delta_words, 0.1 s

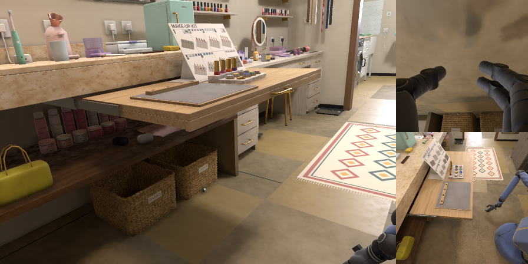R 504 880 850, -30 84 45, -85 -2 -52, 54, tips 0 -39 177, 15 38 178, -15 38 178. Base. Camera 987, -2 31 95, 100 7 0

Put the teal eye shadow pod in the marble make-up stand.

R left 7 up 14 away 22 tipnear 1 cw 9 tipleft 4 close 21t500513500i500488500m500488500 B500500500
